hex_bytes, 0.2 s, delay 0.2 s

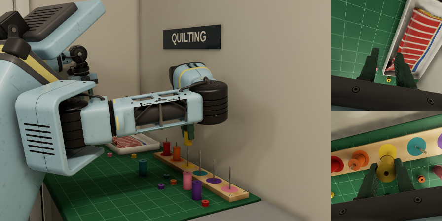R 78 289 1177, 13 99 6, 48 0 -88, 27. L -331 222 1473, 14 98 10, 83 -17 53, 28. Base. Camera 418, 0 17 99, 100 0 0

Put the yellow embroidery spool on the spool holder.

7FA80082A800800800C70800800800800800800BF7800800800
